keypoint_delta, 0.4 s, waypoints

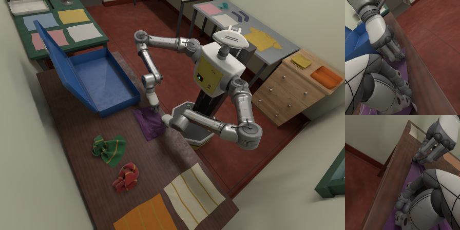R 2 982 667, 1 100 -1, 43 -1 -90, 4, tips 18 44 130, 24 64 133, 7 65 133, -11 44 64. L 92 950 516, -1 100 1, 63 1 -77, 0, tips 18 -46 134, 26 -59 136, 7 -57 135, -11 -46 60. Base. Camera 1776, 12 84 53, 99 -14 0

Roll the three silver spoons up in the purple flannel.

R502504497496499506502499495t499494503i500502501m500501501r500503497 L500500500t501489497i498507497m499506497r500500500 B500500500
